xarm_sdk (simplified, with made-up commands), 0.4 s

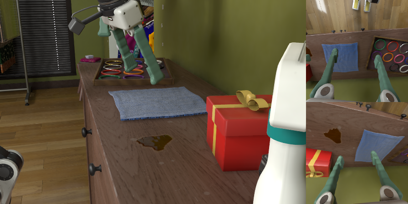R 617 -270 137, 32 28 -91, -55 84 6, 93. L 513 -5 198, 0 0 -100, 0 100 0, 124. Camera 619 -1024 310, 3 95 -31, 100 -3 0
right.set_servo_cartesian([617.1, -269.8, 137.4, 176.0, 24.8, -148.5])
right.set_gripper_position(638)
left.set_servo_cartesian([512.6, -4.6, 197.7, 180.0, 0.0, -180.0])
left.set_gripper_position(850)

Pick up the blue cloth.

right.set_servo_cartesian([657.9, -185.9, 100.5, 178.6, 35.0, -134.6])
left.set_servo_cartesian([512.7, -4.7, 197.6, 180.0, 0.0, -180.0])
